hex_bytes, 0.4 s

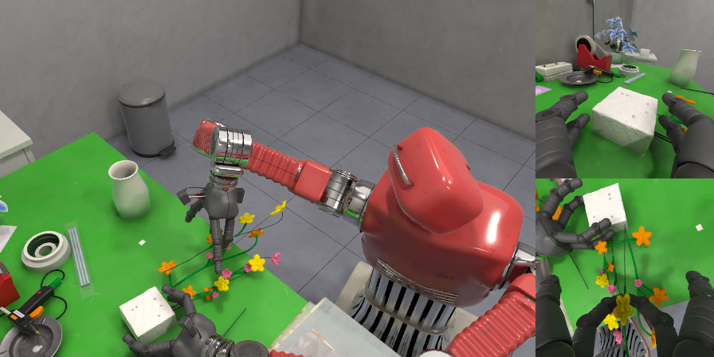R -127 769 608, -23 93 -27, -46 14 88, 126, tips 18 -94 136, 18 89 139, -18 6 144, -18 -6 144. L -237 833 464, -86 14 50, 49 -8 87, 103, tips 18 60 147, 18 -60 147, -18 -60 147, -18 60 147. Camera 884, 0 69 73, 100 0 0

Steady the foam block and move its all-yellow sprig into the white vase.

8FB90E6B083A8C0BAA0008008008008008008008008008008008008008008008008008008002C7800800800800800800800800800800800800
